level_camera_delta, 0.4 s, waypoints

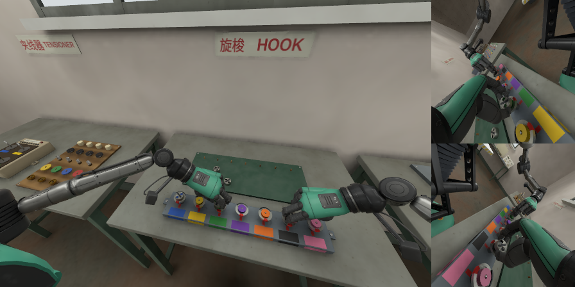R 225 448 210, -23 95 23, -97 -23 -4, 23, tips 15 28 124, 24 65 125, 7 66 125, -10 42 56, -22 41 51. L -3 446 261, 30 95 12, -87 23 43, 23, tips 14 -27 124, 24 -65 126, 6 -66 125, -11 -43 56, -22 -42 51. Base. Camera 525, -1 62 78, 100 2 0

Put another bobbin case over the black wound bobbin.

R494504506488500489486t501512497i499494498m500493497r500500500l501499501 L508506504495500515485t501488497i499505499m500506498r500500500l500500500 B500500500
